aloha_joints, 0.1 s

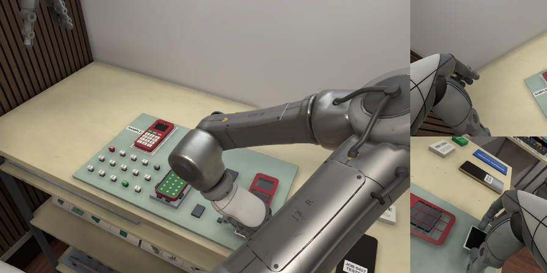R joints 116 61 -117 124 -84 93 -3, 441 -269 22, 12 -2 -99, -16 -99 0, 22, tips 15 24 122, 17 76 124, 7 47 71, -11 44 63. L joints 87 68 -34 113 83 -107 60, 595 262 323, 0 0 -100, -100 0 0, 104, tips 9 10 133, 25 -112 135, 7 -113 135, -11 -113 131. Torso joints 555. Camera 25 -299 628, 73 23 -65, 32 -95 2
[1.512, 1.192, -0.600, 1.980, 1.452, -1.876, 1.049, 1.00, 0.009, 0.010, 0.133, 0.025, -0.112, 0.135, 0.007, -0.113, 0.135, -0.011, -0.113, 0.131, 2.028, 1.060, -2.035, 2.168, -1.467, 1.620, -0.054, 0.21, 0.015, 0.024, 0.122, 0.017, 0.076, 0.124, 0.007, 0.047, 0.071, -0.011, 0.044, 0.063, 0.555]

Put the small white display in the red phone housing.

[1.512, 1.192, -0.600, 1.980, 1.452, -1.876, 1.049, 1.00, 0.009, 0.010, 0.133, 0.025, -0.112, 0.135, 0.007, -0.113, 0.135, -0.011, -0.113, 0.131, 2.031, 1.063, -2.034, 2.168, -1.465, 1.623, -0.058, 0.06, 0.015, 0.029, 0.121, 0.018, 0.070, 0.123, 0.007, 0.047, 0.070, -0.011, 0.045, 0.062, 0.555]
